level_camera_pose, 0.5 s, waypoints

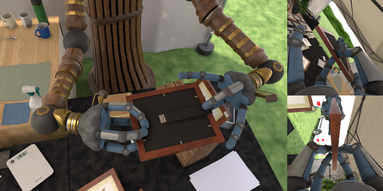R 44 550 255, 99 -11 -14, -17 -71 -68, 16, tips 0 -21 174, 15 1 170, 2 14 170, -18 -4 173. L 219 546 332, -86 4 -51, 5 -99 -16, 10, tips 0 22 176, 122 0 174, 0 -8 172, -122 0 174. Camera 1154, 6 83 56, 100 -7 0
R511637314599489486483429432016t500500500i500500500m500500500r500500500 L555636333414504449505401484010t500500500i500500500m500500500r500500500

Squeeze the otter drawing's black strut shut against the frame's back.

R511637314598489487483429431001t503510495i479487482m486480483r509516495 L555636333414504449505401484013t500502501i501500500m500498500r499500499
